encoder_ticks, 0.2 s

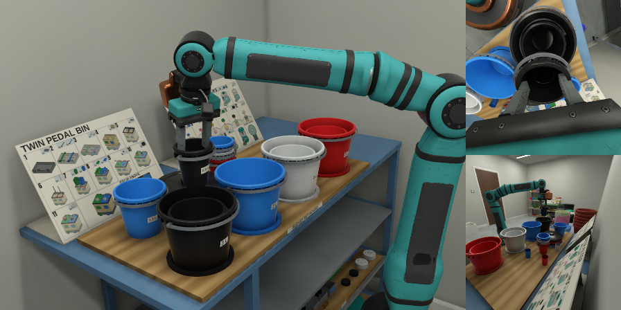R joints -32 -12 94 -8 91 50, 488 230 312, 17 -6 -98, 32 95 0, 55. Camera -248 1043 722, 56 -74 -37, -80 -59 -4
1682,1911,3116,1952,3088,2619,55

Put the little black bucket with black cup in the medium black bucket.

1662,1910,3122,1952,3086,2640,59
